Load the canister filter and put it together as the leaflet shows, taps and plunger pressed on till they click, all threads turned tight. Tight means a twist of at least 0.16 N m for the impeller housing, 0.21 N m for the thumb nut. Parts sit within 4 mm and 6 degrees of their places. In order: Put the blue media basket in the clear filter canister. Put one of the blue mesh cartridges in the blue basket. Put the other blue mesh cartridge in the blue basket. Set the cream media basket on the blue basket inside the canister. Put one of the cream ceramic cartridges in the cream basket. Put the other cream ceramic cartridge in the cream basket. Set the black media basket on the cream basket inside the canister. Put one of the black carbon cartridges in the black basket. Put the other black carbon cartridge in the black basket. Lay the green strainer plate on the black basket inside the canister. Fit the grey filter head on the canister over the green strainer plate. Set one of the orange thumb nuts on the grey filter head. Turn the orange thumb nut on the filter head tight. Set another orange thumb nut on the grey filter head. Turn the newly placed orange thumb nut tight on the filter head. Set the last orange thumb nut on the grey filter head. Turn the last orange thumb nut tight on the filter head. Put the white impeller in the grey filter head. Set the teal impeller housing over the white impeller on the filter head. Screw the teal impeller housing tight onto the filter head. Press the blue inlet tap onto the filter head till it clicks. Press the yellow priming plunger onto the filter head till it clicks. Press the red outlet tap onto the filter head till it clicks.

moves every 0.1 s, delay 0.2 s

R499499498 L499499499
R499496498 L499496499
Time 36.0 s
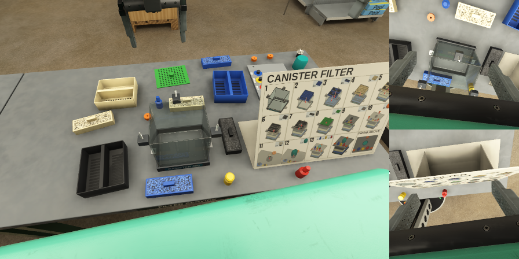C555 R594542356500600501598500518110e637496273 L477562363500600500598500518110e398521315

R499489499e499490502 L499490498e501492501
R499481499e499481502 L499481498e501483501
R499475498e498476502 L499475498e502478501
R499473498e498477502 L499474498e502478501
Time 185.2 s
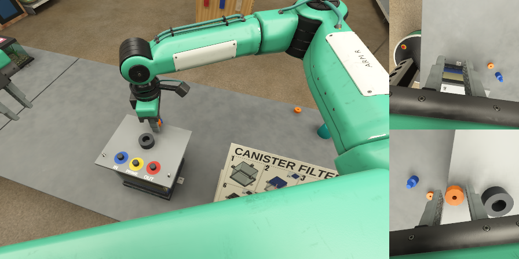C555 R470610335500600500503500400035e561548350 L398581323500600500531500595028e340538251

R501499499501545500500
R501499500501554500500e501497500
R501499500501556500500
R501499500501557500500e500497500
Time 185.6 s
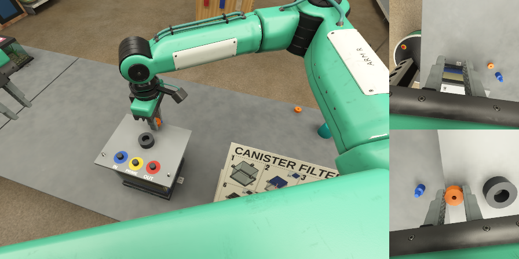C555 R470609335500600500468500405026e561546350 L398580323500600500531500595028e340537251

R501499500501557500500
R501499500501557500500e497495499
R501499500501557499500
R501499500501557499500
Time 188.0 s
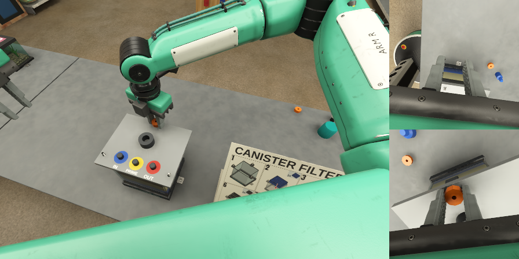C555 R470610335499600500580500440025e560535349 L398580323500600500531500595028e340537251

hold
R502499500500502500500
hold
hold
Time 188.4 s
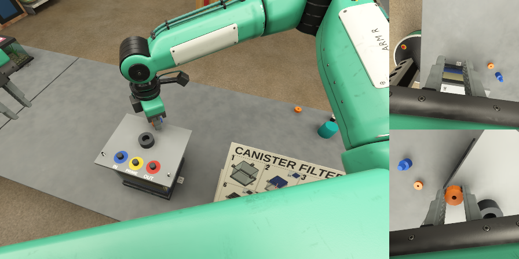C555 R470610335500600500540500408025e559533349 L398580323500600500531500595028e340537251

R502499500500499500510
R502499500500494500500
R502499500500475500500
R501500499500456500500e499506501
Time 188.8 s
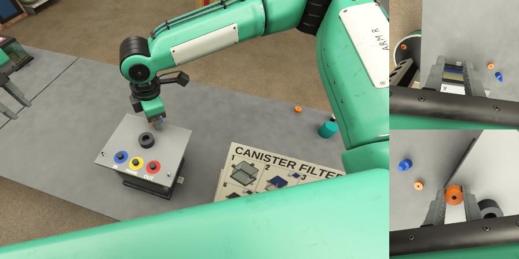C555 R470610335500600500539500408025e560533349 L398580323500600500531500595028e340537251

R501500499500446500500
R501499499500443500500
R501499499499444500500e499506501
R501499498499444500500
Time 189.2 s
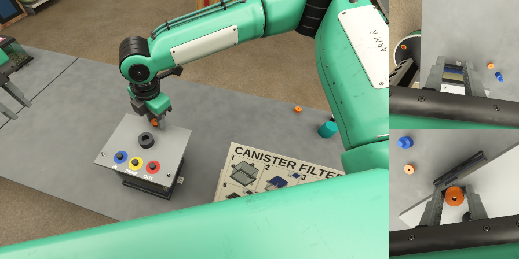C555 R470609335500600500582500442035e560535349 L398580323500600500531500595028e340537251

R501499499500443500500
R501500499500443500500e500506501
R501499499499443500500
R501499499499443500500
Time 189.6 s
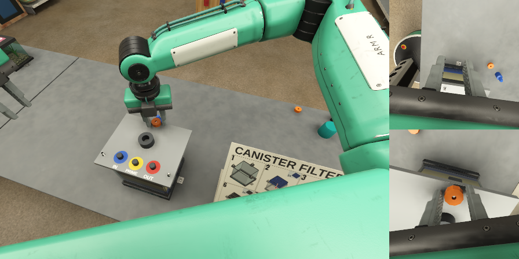C555 R470609335500600500597500522035e560538349 L398580323500600500531500595028e340537251

R501499499500443501500e501506501
R501499499500443501500
R502499499500443500500
R502500499500443500500e498505500
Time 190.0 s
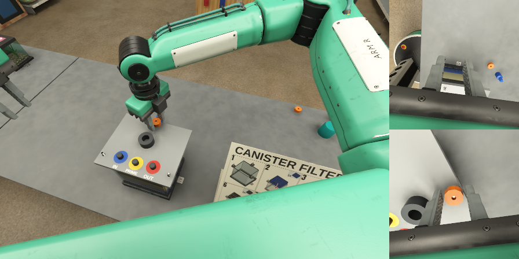C555 R470610335500600500548500588035e561540350 L398580323500600500531500595028e340537251

R501500499499443500500
R500499499499444500500
R501499499500443500500e501505501
R501499499500443501500
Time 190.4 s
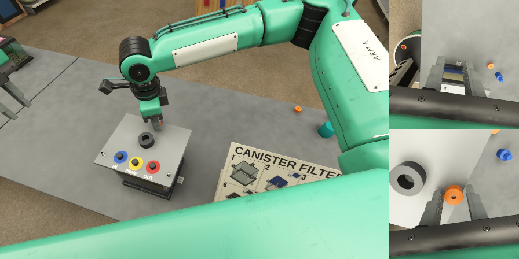C555 R470609335500600500467500594035e561542350 L398580323500600500531500595028e340537251

R501499499500443501500e499501500
R501500499500444500500
R501499499500443500500
R501499499499443500500e499504500
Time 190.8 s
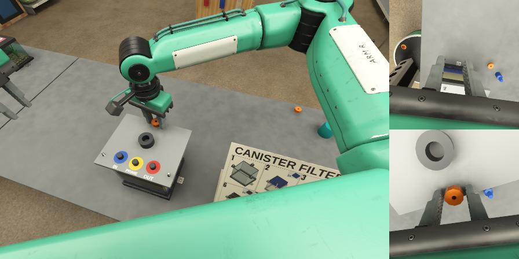C555 R470610335500600500407500538035e561544350 L398580323500600500531500595028e340537251

R502499500499443501500
R502499499500442501500
R501499499500443500500e500503501
R501499499500443500500
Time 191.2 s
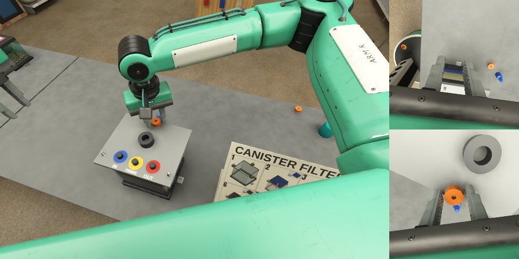C555 R470609335500600500410500456035e561544350 L398579323500600500531500595028e340537251

R501499499500443500500
R501501499499447500500e499504500
R501499499499467501500
R501499499500488501500
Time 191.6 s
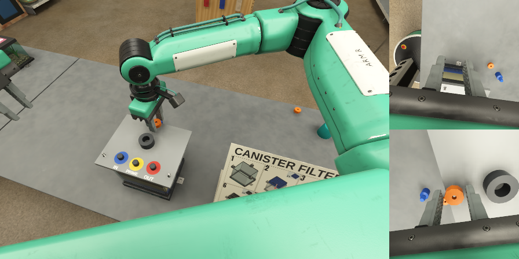C555 R470610335500600500474500404035e561547350 L398581323500600500531500595028e340538251

hold
R501499499500500500500
hold
hold
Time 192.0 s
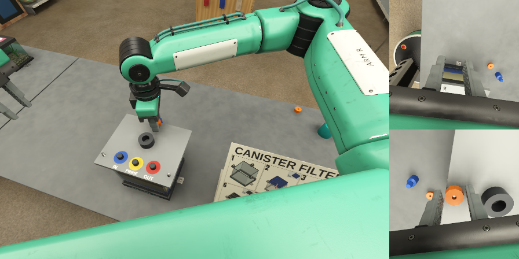C555 R470610335500600500503500400035e561547350 L398580323500600500531500595028e340537251

R501500499500501500483
R502499499500506500500
R502499499501525500500
R502499499501545500500e500498500
R502499499500554500500
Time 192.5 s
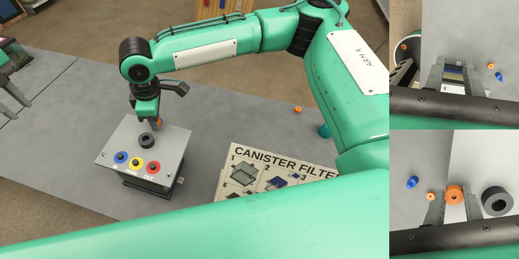C555 R470610335500600500500500400027e561547350 L398580323500600500531500595028e340537251

R502499499501556500500e499496500
R502499499501557499500
R502499499501558499500e499497500
R502500499501557499500
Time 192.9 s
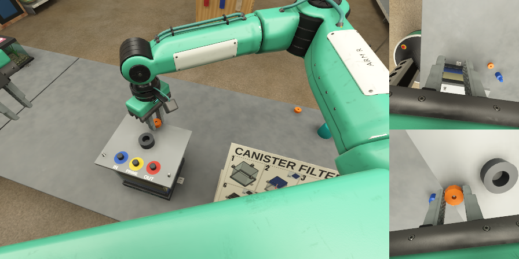C555 R470610335500600500433500426027e561547350 L398581323500600500531500595028e340538251

R502500499501557499500e497494499
R501500499501557499500
R501500499500556499500
R501500499500557499500
